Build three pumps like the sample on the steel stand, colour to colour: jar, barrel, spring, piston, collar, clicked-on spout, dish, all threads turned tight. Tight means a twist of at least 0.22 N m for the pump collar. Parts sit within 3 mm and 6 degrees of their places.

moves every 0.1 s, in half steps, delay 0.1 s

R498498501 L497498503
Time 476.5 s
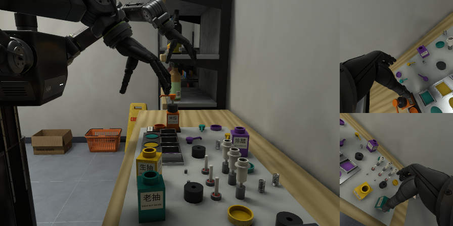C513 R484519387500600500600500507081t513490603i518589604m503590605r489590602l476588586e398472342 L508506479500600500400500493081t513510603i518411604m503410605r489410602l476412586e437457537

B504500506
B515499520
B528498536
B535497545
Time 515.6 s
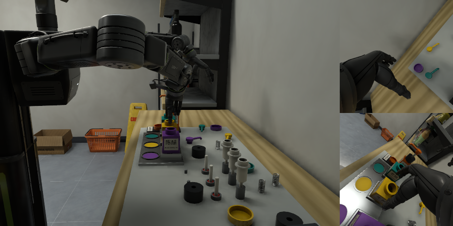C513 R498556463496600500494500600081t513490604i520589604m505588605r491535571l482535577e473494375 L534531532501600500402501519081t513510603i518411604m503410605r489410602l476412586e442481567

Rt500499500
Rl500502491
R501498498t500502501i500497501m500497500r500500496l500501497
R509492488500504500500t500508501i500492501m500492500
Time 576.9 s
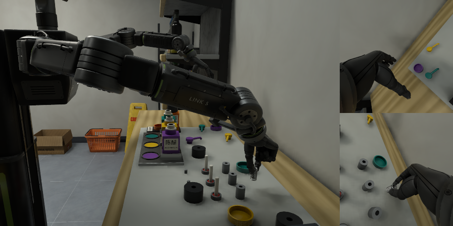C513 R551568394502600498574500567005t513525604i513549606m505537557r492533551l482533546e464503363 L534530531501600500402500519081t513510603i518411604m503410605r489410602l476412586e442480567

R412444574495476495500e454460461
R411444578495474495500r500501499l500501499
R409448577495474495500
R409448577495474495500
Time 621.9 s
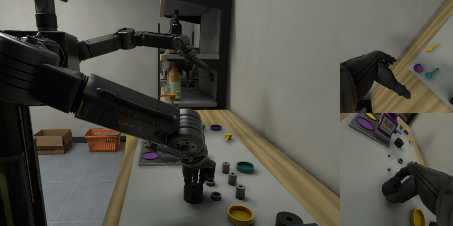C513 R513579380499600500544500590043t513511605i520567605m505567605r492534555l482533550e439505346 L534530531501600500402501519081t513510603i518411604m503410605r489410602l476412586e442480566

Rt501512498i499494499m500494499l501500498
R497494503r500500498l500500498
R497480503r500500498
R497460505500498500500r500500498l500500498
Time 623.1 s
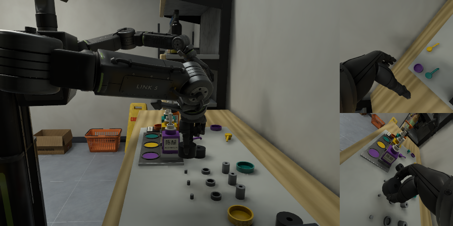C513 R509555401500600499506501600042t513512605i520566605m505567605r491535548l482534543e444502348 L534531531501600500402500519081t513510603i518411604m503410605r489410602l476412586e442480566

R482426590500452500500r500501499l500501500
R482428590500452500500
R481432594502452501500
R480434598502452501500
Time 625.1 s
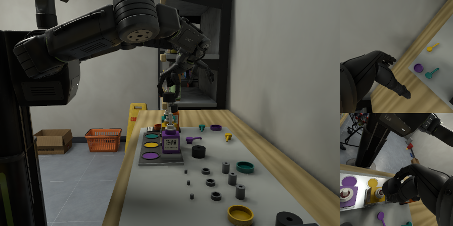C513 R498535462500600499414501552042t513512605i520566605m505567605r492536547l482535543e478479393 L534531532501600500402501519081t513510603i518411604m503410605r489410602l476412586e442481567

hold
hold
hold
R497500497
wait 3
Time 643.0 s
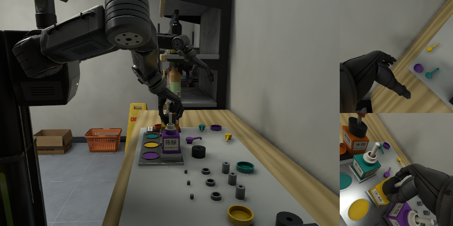C513 R499556463498600500598502518041t513512604i520566605m505566605r492535548l482535543e477480389 L534530532501600500402501519081t513510603i518411604m503410605r489410602l476412586e442481567

R498500499497640497500e510412672
R499500498496642499500i500493499r499501499e490410679
R499498496496636499500e478428662
R499498498496600499500
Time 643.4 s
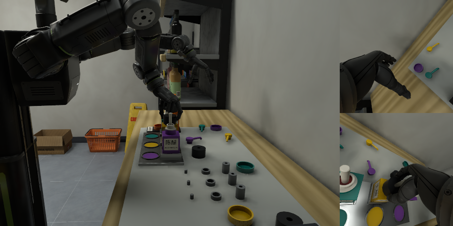C513 R499556463499600501580501440041t513512604i520565605m505565605r491536547l482535542e477466416 L534530532501600500402501519081t513510603i518411604m503410605r489410602l476412586e442480567

R499498498499556498500
hold
hold
hold
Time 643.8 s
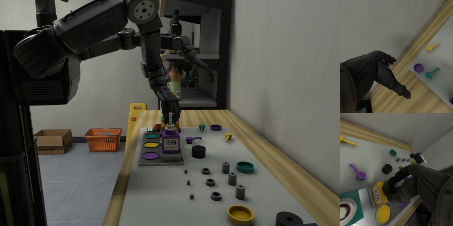C513 R499556462500600501563501423041t512512604i521565605m505565605r491536547l482535542e476464423 L534531532501600500402501519081t513510603i518411604m503410605r489410602l476412586e442480567

hold
Rt502513498i499494499m499494499
Rt501506500i499497500m500497500
Rt500499500i500501500m501500500
R499498498500496500500t500499500m500501500
R499500498500472500500t500499500i500502500m500502500e496494493
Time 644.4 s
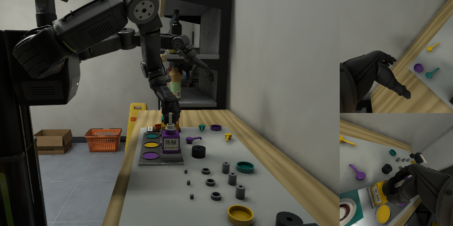C513 R499556462500600500564500423044t512510604i520566605m506566605r491536547l482535542e476464423 L534531532501600500402501519081t513510603i518411604m503410605r489410602l476412586e442480567

R499500498500440500500t500499500i500503500m500503500
R499498498500406500500t500497500i500504500m500504500e488480453
R498498499500382500500t500496500i500505500m500505500r500500503l500499503e493492415
R496498499500368500500r500499503e506532367
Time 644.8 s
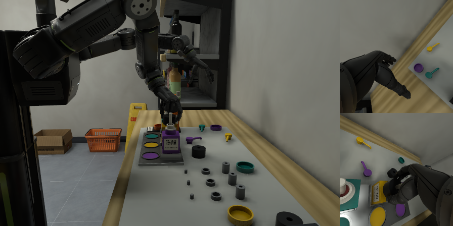C513 R499556463499600500592501460051t512507604i521570605m506570605r491536547l481535543e474461416 L534531532501600500402501519081t513510603i518411604m503410605r489410602l476412586e442481567

R496500501502362501500r500498506l501498505e509572326
R496500499502360501500t501500500r500500504l500499502e499604316
R499500496502362499500r500500503l501498503e482612328
R499498496502364499500t500501500r500500502l501499502e471598360
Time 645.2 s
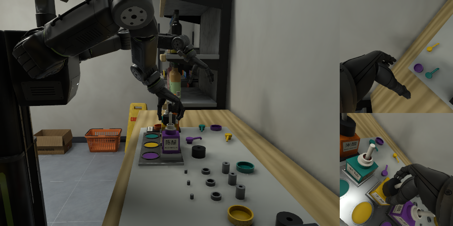C513 R498556463498600499591503541055t513505604i520572605m505572605r491535553l482533547e475475387 L535531532501600500402501519081t513510603i518411604m503410605r489410602l476412586e442481567

R499498496504366499500t500501500r500500502l501499502
R501498498504378499500e480516458
R503496503507392498500r500500501l500500501
R503496503504400499500
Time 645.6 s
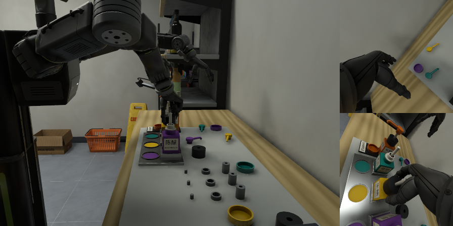C513 R498556462499600498539503592054t513506604i520572605m505572605r491534555l482532549e471481376 L534530532501600500402501519081t513510603i518411604m503410605r489410602l476412586e442480567

R503496503504392499500
R498496501504380501500
R496496501506368502500
R493496502506362502500e544554568
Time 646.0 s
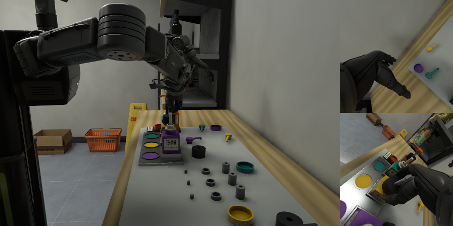C513 R499556462500600498473502596054t513506604i520572605m505572605r491534555l482532550e475493378 L534530531501600500402501519081t513510603i518411604m503410605r489410602l476412586e442480567

R495498503504360501500
R495498503502364501500e546502607
R495498503502402501500e533486587
R498496501500446500500
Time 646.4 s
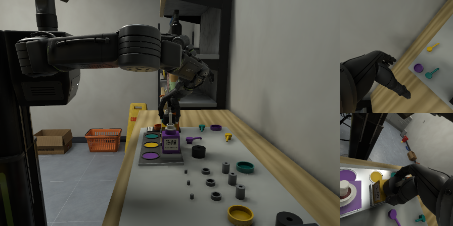C513 R498556463499600501414499551054t513506604i520573605m505572605r491534555l482532550e482495392 L535531532501600500402501519081t513510603i518411604m503410605r489410602l476412586e442480567

hold
hold
hold
hold
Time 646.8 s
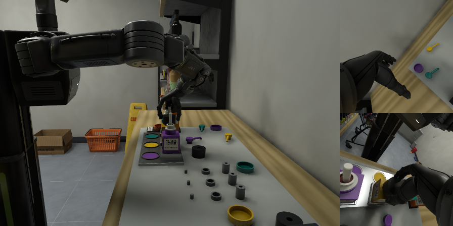C513 R498556463499600500410499543054t513506604i520573605m505572605r491534555l482532550e482494395 L534530532501600500402501519081t513510603i518411604m503410605r489410602l476412586e442480567

R498500499t500506500i499494500m500495500
Re500490506
Rm500495500
Rt500504500i500495500m500495500e501484511
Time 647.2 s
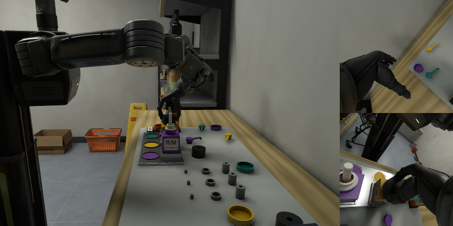C513 R498556463500600500410500543045t513511604i520568605m505568605r491534555l482532550e482493395 L534531532501600500402501519081t513510603i518411604m503410605r489410602l476412586e442481567

Rt500499500i501500500m500495500
Rt500505500i500498500m500498500
Rt501516498i499494499m500494498r500500498l500501499
R498500499500504500500t502526494i499488498m500490497l501500498
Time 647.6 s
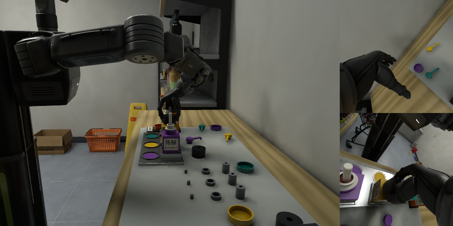C513 R498556463499600500410500543042t513512604i520567605m505567605r491534555l482532549e482491396 L534531532501600500402501519081t513510603i518411604m503410605r489410602l476412586e442481567

R498498499500528500500t502525494i499488498m499488496r500500498
R498498499500558500500t502526494i499486498m499486497r500500498l501501498
R498498499500594500500m499486496r500500498l501500498
R499500498500618500500r500500498
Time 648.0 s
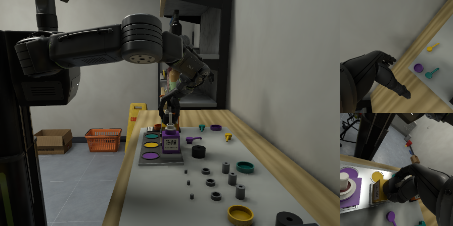C513 R498556463500600499426500567040t513513604i520566605m505566605r491534552l483533547e480491389 L534531532501600500402501519081t513510603i518411604m503410605r489410602l476412586e442481567

R499500498500632500500r500500498l500500498e458464425
R498500499500634500500
R498500499502612501500r500500498l500500498
R498498501502586499500
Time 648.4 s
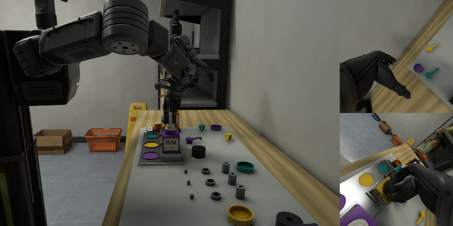C513 R498556463499600499492501600040t513513604i520566605m505566605r492534550l482533545e473483379 L534530532501600500402501519081t513510603i518411604m503410605r489410602l476412586e442480567

R500498500502566499500r500501498l500501499
R500500500500558500500e488412546
R499500498500556500500e489430543
R496500499499558502500e495468519
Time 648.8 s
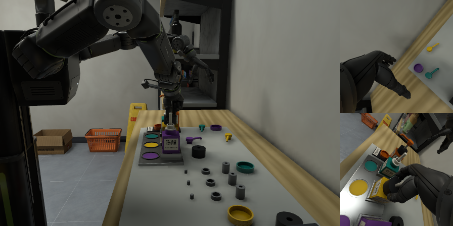C513 R499556463500600499530501596040t513513604i520566605m505566605r492535548l482534544e471469384 L534531532501600500402501519081t513510603i518411604m503410605r489410602l476412586e443481566

R496500501500560500500m500487497r500501499l500501499e502522484
R498500499500564500500e510562463
R502498499501568496500e514580462
R505498497501570496500e517574476
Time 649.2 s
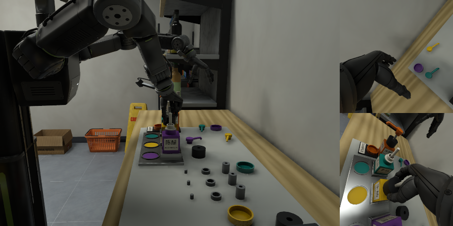C513 R498556463499600499561502579040t513513604i520565605m505566605r492536547l482535543e471475380 L534530532501600500402501519081t513510603i518411604m503410605r489410602l476412586e442481567

R503498497501572498500
R501498498501572498500
R500500500501570498500
R500500500501570498500
